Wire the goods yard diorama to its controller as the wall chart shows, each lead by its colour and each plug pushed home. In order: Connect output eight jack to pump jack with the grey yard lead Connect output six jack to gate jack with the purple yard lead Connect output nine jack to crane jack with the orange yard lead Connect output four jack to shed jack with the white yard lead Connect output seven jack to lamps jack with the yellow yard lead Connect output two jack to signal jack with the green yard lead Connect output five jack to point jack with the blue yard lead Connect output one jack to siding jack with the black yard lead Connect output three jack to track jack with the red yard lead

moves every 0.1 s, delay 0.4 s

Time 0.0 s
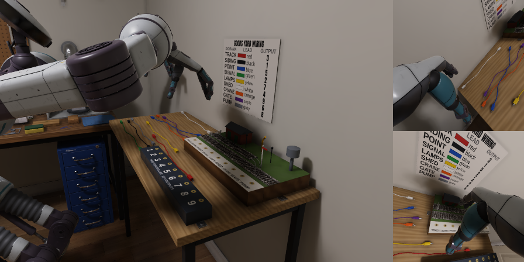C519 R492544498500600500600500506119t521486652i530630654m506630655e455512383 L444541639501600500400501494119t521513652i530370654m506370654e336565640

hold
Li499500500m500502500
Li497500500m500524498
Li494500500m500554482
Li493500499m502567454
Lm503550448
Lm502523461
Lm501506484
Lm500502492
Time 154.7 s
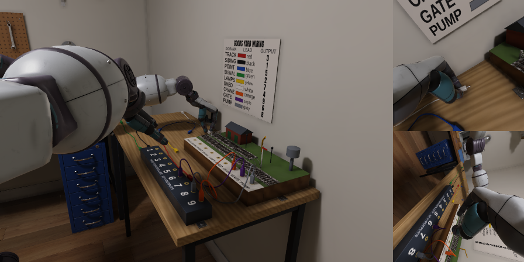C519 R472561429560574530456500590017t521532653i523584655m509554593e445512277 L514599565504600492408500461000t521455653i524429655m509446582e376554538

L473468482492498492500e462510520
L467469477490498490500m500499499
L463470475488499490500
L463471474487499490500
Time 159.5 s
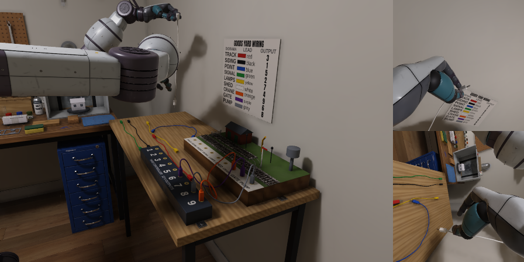C519 R460549565539574554419500559017t521532653i523584655m509554593e462514410 L474470578570535437428528436000t522455653i524428656m509444579e340539563

hold
hold
hold
hold
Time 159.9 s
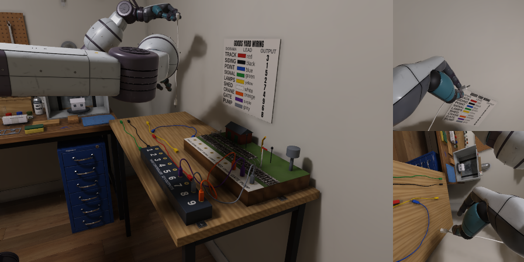C519 R461549565539574554419500559017t521532653i523584655m509554593e462514410 L474470578570535437428528436000t522455653i524428656m509444579e340539563

hold
hold
hold
hold
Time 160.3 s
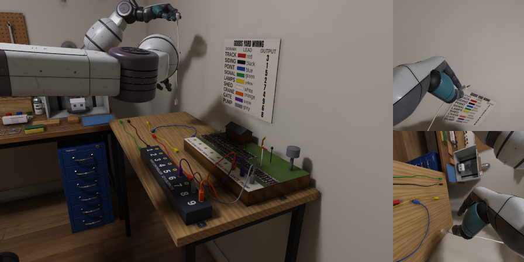C519 R461549565539574554419500559017t521532653i523584655m509554593e462514410 L474470578570535437428528436000t522455653i524428656m509444579e340539563

hold
hold
hold
hold
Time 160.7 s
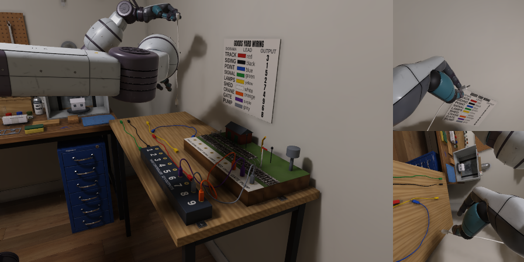C519 R461549565539574554419500559017t521532653i523584655m509554593e462514410 L474470578570535437428528436000t522455653i524428656m509444579e340539563

hold
hold
hold
hold
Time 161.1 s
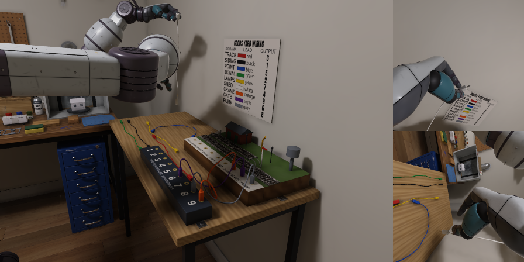C519 R461549565539574554419500559017t521532653i523584655m509554593e462514410 L474470578570535437428528436000t522455653i524428656m509444579e340539563

hold
hold
hold
hold
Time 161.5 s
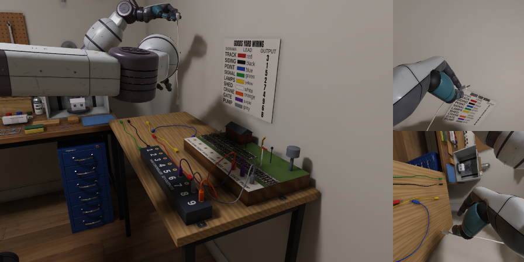C519 R461549565539574554419500559017t521532653i523584655m509554593e462514410 L474470578570535437428528436000t522455653i524428656m509444579e340539563

hold
hold
hold
hold
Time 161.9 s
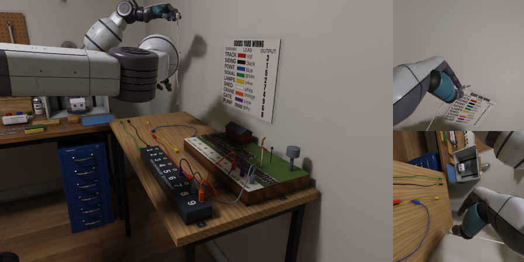C519 R461549565539574554419500559017t521532653i523584655m509554593e462514410 L474470578570535437428528436000t522455653i524428656m509444579e340539563

Lt502485495
hold
hold
hold
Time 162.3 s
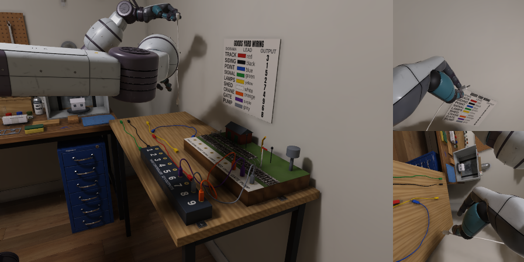C519 R461549565539574554419500559017t521532653i523584655m509554593e462514410 L474470578570535437428528436000t522455653i524428656m509444579e340539563

hold
hold
R505509506500503499500
R511520512500507498500
R513528516500510498500
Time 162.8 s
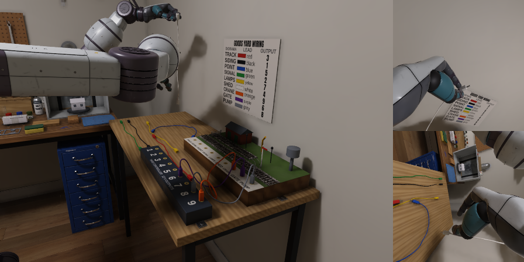C519 R461549565539574554419500559017t521532653i523584655m509554593e462514410 L474470578570535437428528436000t522455653i524428656m509444579e340539563

R514528518500511497500
R514524517500510497500e490500517
R513518515500508497500e490499517
R513511513e491501515
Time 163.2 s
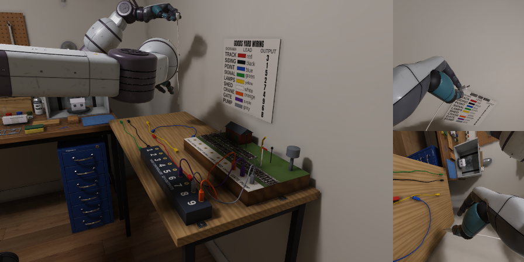C519 R465556569545574550425501566017t521532653i523584655m509554593e460516414 L474470577570535437428528436000t522455653i524428656m509444579e340539563

R512508511
R512504510
R508502508
R504501504500501500500
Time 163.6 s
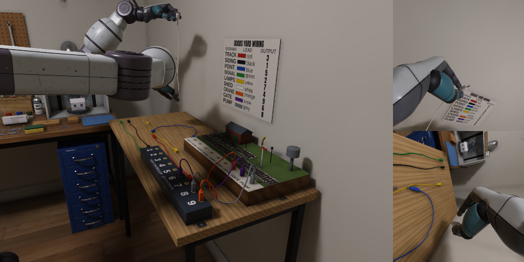C519 R471565575553572545432504573017t521532653i523584655m509554593e455517421 L474470578570535437428528436000t522455653i524428656m509444579e340539563

R501500502
hold
hold
hold
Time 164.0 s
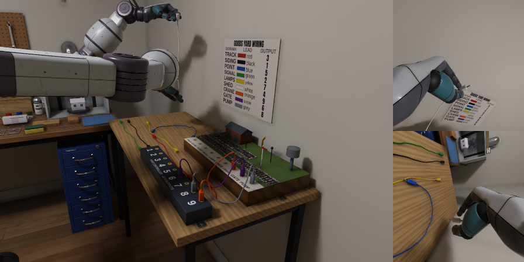C519 R475566578553572544433504574017t521532653i523584655m509554593e452518425 L474470578570535437428528436000t522455653i524428656m509444579e340539563

R502500503t500503500i500496500
R503500506t500505500i500495500
Ri500495500
Rt500504500i501494500
Rt500504500i501495500
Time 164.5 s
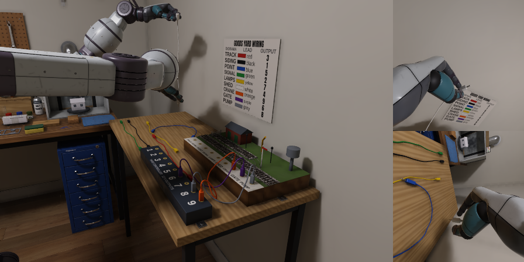C519 R475566579553572544433504574017t521532653i523584655m509554593e452518426 L474470578570535437428528436000t522455653i524428656m509444579e340539563

Ri501495500
R500500500t500504500i501495500
Rt500504500i500495500
Rt500504500i500495500
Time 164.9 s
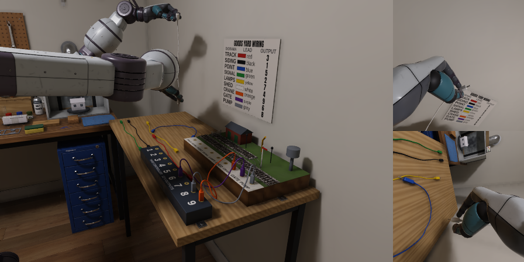C519 R475566580553572544433504574009t521537653i523578655m509554593e451519427 L474470578570535437428528436000t522455653i524428656m509444579e340539563

Rt500504500i501495500
Rt500504499i501495498
Rt501512496i502488495m500500497
Rt502520493i503481492m500499496
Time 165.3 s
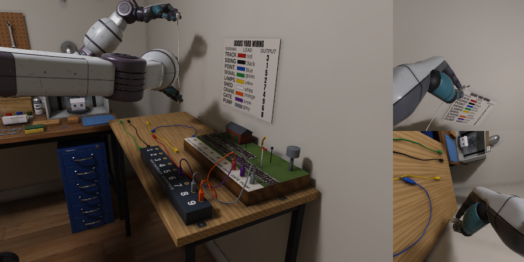C519 R475566580553572544433504574001t522541653i524572655m509554593e451519427 L474470578570535437428528436000t522455653i524428656m509444579e340539563

Rt503521492i504480492
Rt503521493i504479492m500500496
Rm500500496
Rm500500496
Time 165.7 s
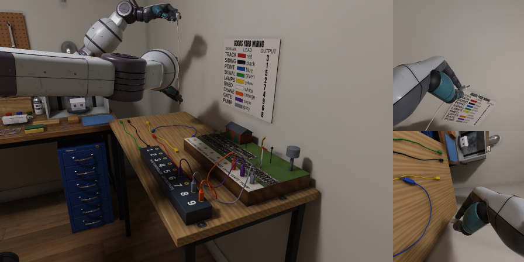C519 R475566580553572544433504574000t521543653i525570654m509554591e451519427 L474470578570535437428528436000t522455653i524428656m509444579e340539563

Rt505520493m500500496
R499499499 L499501501501501500500t502482494i503518494
R495493494500499501500m500500496 L493509506507503496500t503478492i504522492
R491487488499498501500 L487517511512505493500t503477491i504523491
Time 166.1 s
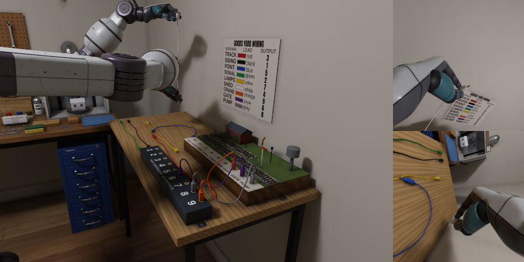C519 R475566580553572544433504574000t520544652i527569655m509553586e451519427 L474470578570535437428528436000t522455653i524428656m509444579e340539563

R489484485498497501500 L484522513514506491500
R488484486498497502500t506520493m500501498 L484521513515507491500
R489484485498498502500e510489487 L485522513515508491500
R489485485498498502500e509488487 L485522513515508491500
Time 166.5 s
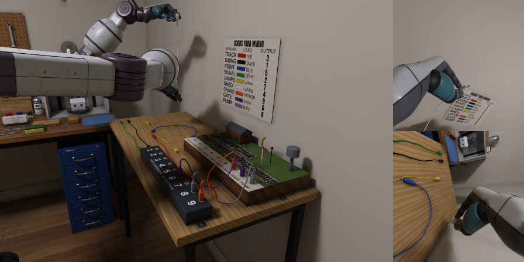C519 R474564578552573545432504573000t520544652i527569655m509553582e453517424 L472473579569537438428535440000t522454653i524428656m509444579e338542562

R489484485498497502500m500502499e508490487 L485523513515507492500
R488484485498497503500e508490487 L484522513516507492500
R488484485498497503500e508490487 L483522512516508491500
R488485485498497502500e507492489 L484522512515508491500
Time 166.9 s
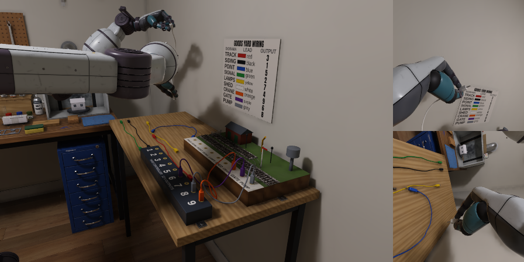C519 R469557572550574545430504571000t521544653i527569655m509554579e458513418 L465482585568541440429556457000t521454653i524428656m509444579e336549560

R489484485498498502500 L485522512515508492500
R489484485498498502500 L485523512515508492500
R489484486498497502500t507520493 L485524510515508492500
R489483487498497502500 L485525509515507492500
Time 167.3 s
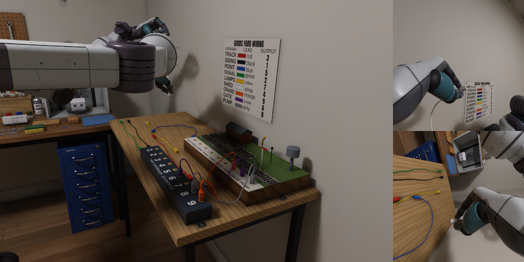C519 R463551566545577545427504568000t521544653i527569655m509556578e461509413 L458492590568547444434572479000t521454653i524428656m509444579e337554558

R489483487498498502500 L486525507516507492500
R489482487498498502500 L486526506516508492500
R489481488498497502500 L487526503515508492500
R489481490498497502500e502488495 L488527502515507492500
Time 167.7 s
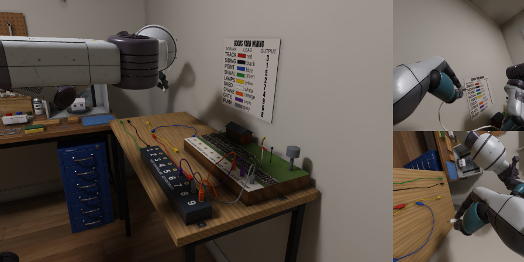C519 R459544559542579545424504565000t521544653i527569655m509556578e463506408 L452502595569550448442582503000t521454653i524428656m509444579e338556556

R489481491497497502500e501487496 L490529499515507491500
R490480492498498502500e501488497 L490530497515507490500
R491479493498498502500e500489499 L492530495514507490500
R491478494498498502500e499489501 L493529492514507490500
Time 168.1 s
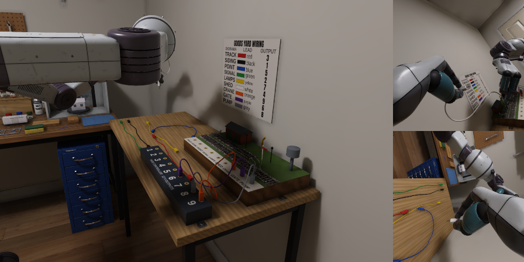C519 R454536554538581544422503562000t523544653i527570655m509556578e465502405 L446513598571553453455585527000t521454653i524428656m509444579e338558555

R491476496498497502500e498488502 L495529489515507490500
R492477498498497502500 L496529487515507490500
R493477501498498502500 L498528486514507491500
R494477503498498502500 L499527484514507491500
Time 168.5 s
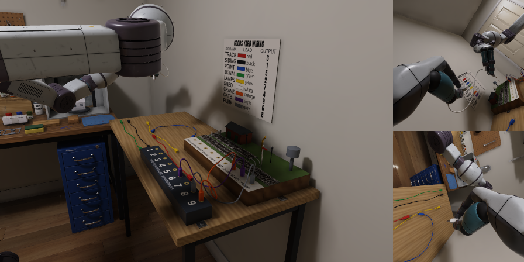C519 R449528550535583543420503560000t523544653i527570655m509556578e465497404 L442526596575551458471582549000t521454653i524428656m509444579e338563553

R495477505498497502500 L500526483514507490500e498510494
R495477506498497502500 L500526483514507490500
R496477508498498502500 L500526482515507490500
R497477510499498502500e490484516 L501526482515507490500t505478492
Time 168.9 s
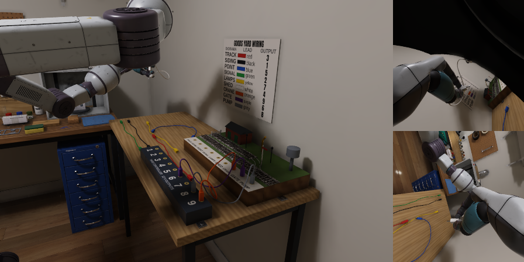C519 R446518550531585542418502557000t523544653i527570655m509556578e463492407 L441538591579549462488573568000t521454653i524428656m509444579e338568549

R497476510499498501500t506521493e489483516 L501525482514507490500
R497477509498498501500e489485516 L501524482514507490500e491509497
R497479509498498502500e488483515 L501526482514506490500e484510501
R497479510498498502500e487476513 L500527483514506490500e487510498
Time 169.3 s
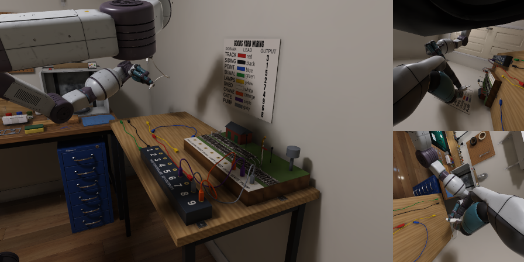C519 R444508552527587541415501553000t523544653i527570655m509556578e460487413 L441549584582544464505556582000t521454653i524428656m509444579e336573546

R496475510499498501500e486471511 L500522484513506490500e492507495
R497481507499498501500e487476510 L500522484512506491500t503483494i503517494e491506497
R499489504e492486506 L500513490507504495500t501494498i501506498e492503501
R500495502e497495501 L500504497t500501500i500499500
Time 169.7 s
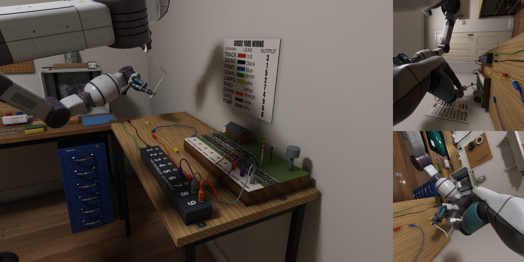C519 R443499556523589539414500550000t523544653i527570655m509556578e454479419 L442560576585539466520536591000t522454653i524428656m509444579e332577544

Re500500500
L501499500500500500500t500501500
Li500500499
L500500500t501503500i500498500
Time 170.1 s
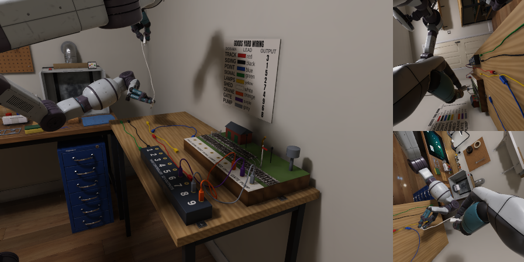C519 R441492559521590538412500548000t523544653i527570655m509556578e450472422 L442567571587535465530520593000t522455653i524427656m509444579e329579543

R500500500 Lt500507500i499493499m500501503
Rt506520492 Lt500512500i498489499m500500505
Li499490499m500503507
Lt500506500i499495500m500501508
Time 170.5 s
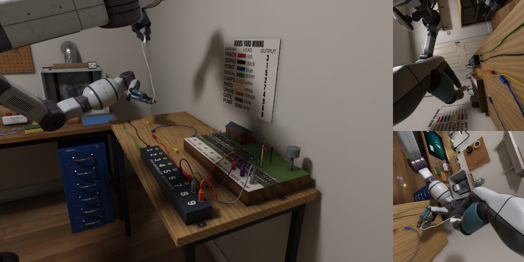C519 R442492559521590539412500548000t523544653i527570655m509556578e451472422 L442567571587535465530520593001t521457653i524426655m509444579e329579543

Lm500499505
L499499500501500501500m500499505
L493498503504501505500
L487495505508502509500m500500503e485481517
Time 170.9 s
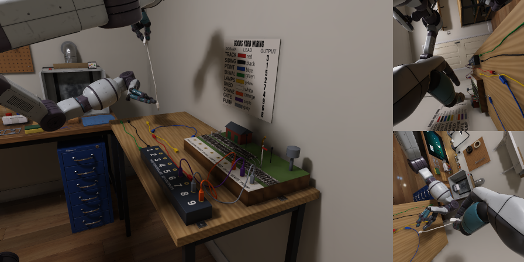C519 R442492559521590539412500548000t524544652i527570655m509556578e451472422 L442567571587535465530520593016t521468653i523416654m509446585e329579543

L485491506511502512500m499500503e480470526
L486488505512502513500e481464528
L490485503512503514500e487461527
L494481501511503514500e493459525
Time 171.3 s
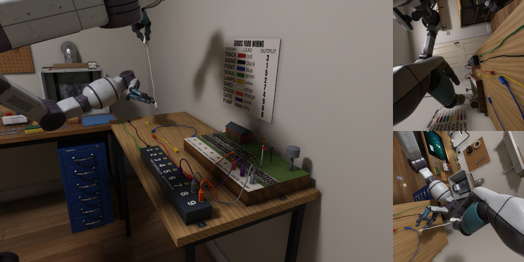C519 R442492559521590539412500548000t525544652i527570655m509556578e451472422 L440566572585540466529518594018t521469653i523415655m509446590e326575547

L496480500512503514500e498459522
L497481499511502513500e502462518
L498488499507501509500e503476510
L499495500e502491504
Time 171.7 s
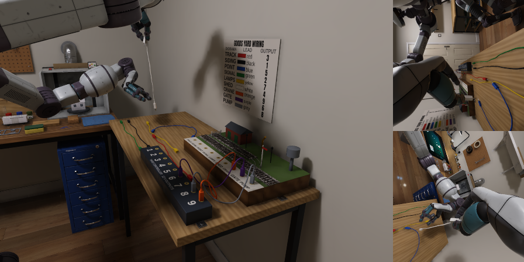C519 R441492559521590539412500548000t525544652i527570655m509556578e451473422 L435561574574561472530508595018t521469653i523415655m508446593e320559558

hold
hold
hold
hold
